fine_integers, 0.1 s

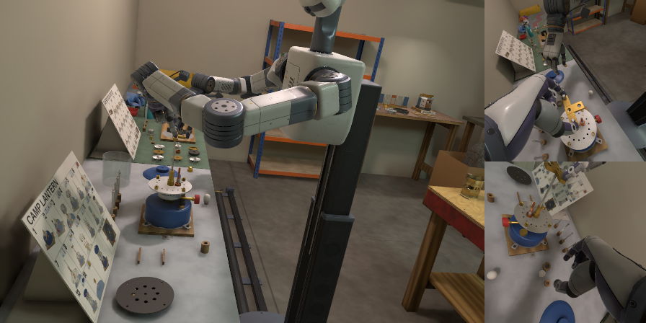R 445 -214 1063, 0 0 -100, 71 71 0, 28, tips 15 17 124, 15 77 125, 6 43 74, -10 40 66, -22 39 60. L 478 4 1150, -40 2 -92, 2 100 1, 39, tips 15 -10 125, 15 -84 125, 6 -45 63, -11 -43 56, -22 -42 51. Base. Camera 513 1325 1538, -19 -92 -33, -98 14 15
44525,-21417,106293,-12016,-28971,-48,2765,1498,1744,12413,1518,7669,12546,604,4349,7392,-1011,4018,6625,-2155,3879,5965,47815,381,114984,-297,-27286,-205,3907,1524,-1001,12451,1530,-8359,12547,603,-4456,6282,-1057,-4252,5598,-2208,-4208,5109,0,0,0

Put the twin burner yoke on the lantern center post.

44491,-21385,106319,-12016,-28975,-51,2737,1508,1746,12414,1514,7667,12544,603,4351,7403,-1016,4032,6564,-2130,3875,5973,47811,360,114462,-297,-27250,-190,2392,1602,-2437,12319,1635,-6911,12450,603,-4406,6347,-1078,-4277,5563,-2155,-4162,5147,3,-4,-1
